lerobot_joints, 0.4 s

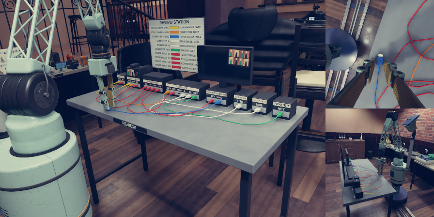R joints -24 25 140 0 16 -78, 464 197 36, -1 0 -100, 98 20 -1, 29. Torso joints 17. Base. Camera -251 -874 466, 67 65 -36, 67 -74 -8
{"j1.pos": -24.3, "j2.pos": 24.7, "j3.pos": 140.1, "j4.pos": 0.3, "j5.pos": 15.8, "j6.pos": -77.7, "grip.pos": 16, "t1.pos": 16.6, "forward.pos": 0.0, "left.pos": 0.0, "turn_left.pos": 0.0}

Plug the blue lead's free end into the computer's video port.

{"j1.pos": -24.4, "j2.pos": 25.6, "j3.pos": 140.6, "j4.pos": 0.3, "j5.pos": 14.0, "j6.pos": -77.6, "grip.pos": 16, "t1.pos": 16.7, "forward.pos": 0.1, "left.pos": 0.0, "turn_left.pos": 0.0}
